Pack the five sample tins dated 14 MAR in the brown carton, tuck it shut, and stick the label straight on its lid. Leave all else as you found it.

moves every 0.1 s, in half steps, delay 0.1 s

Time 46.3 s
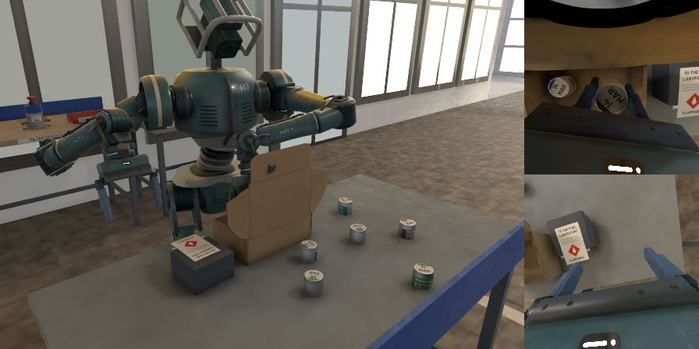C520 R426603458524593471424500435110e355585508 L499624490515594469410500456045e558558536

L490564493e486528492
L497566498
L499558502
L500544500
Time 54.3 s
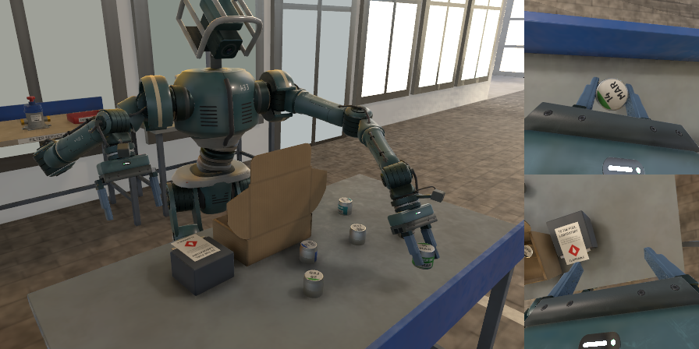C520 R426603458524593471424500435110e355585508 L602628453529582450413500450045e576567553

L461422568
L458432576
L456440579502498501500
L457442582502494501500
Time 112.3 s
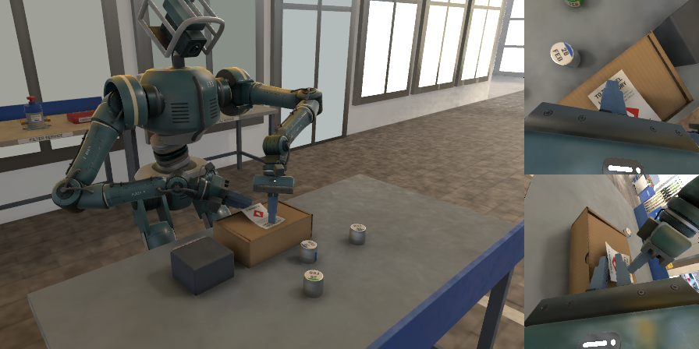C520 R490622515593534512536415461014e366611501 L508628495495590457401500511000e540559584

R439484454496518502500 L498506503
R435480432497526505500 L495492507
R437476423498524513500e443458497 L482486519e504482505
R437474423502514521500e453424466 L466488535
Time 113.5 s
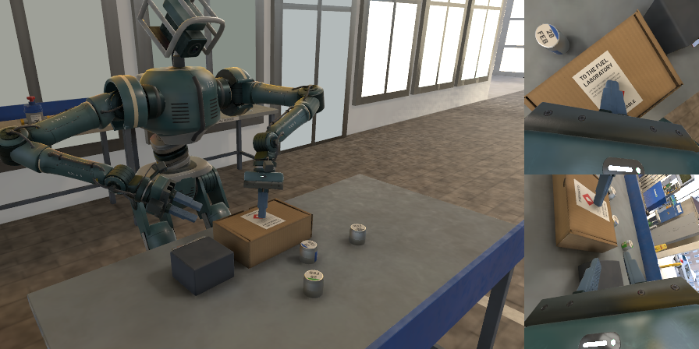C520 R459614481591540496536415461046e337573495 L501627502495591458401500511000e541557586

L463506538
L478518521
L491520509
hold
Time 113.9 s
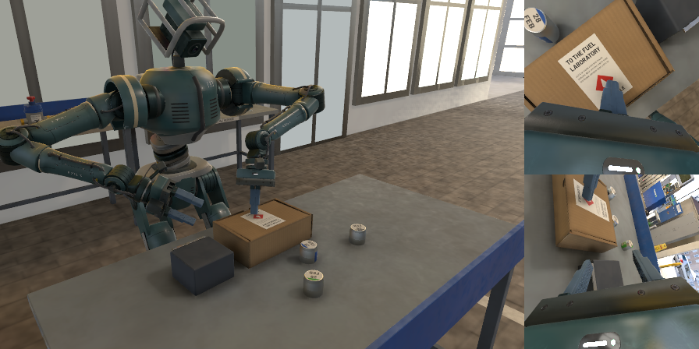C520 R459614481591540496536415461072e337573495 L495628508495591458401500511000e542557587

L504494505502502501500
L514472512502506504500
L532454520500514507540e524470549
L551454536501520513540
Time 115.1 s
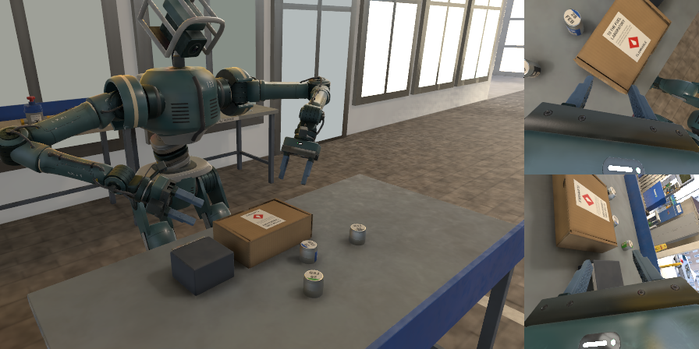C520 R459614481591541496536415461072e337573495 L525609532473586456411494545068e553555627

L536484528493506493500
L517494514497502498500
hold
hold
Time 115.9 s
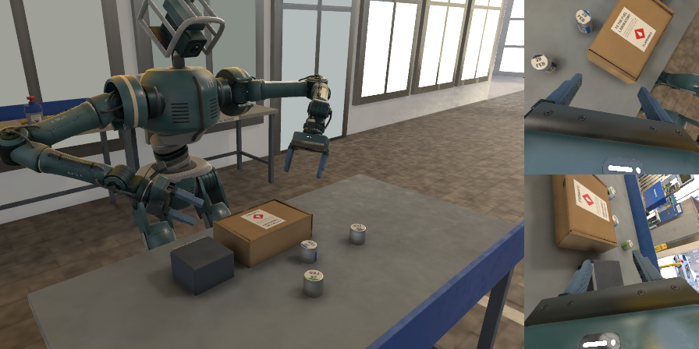C520 R459614481591541496536415461072e337573495 L532607538475585453412500547100e552554637

hold
hold
hold
hold
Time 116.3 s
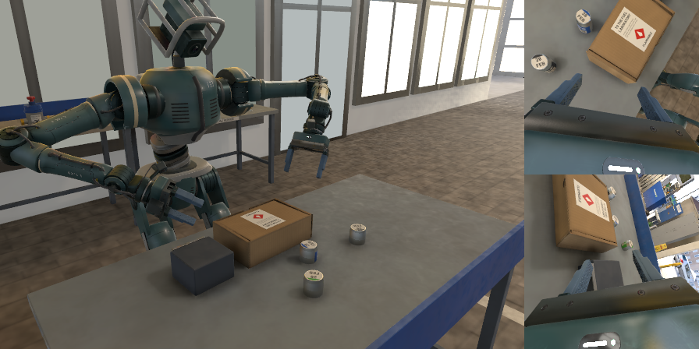C520 R459614481591541496536415461072e337573495 L532607537475585453412500547100e552554637

done
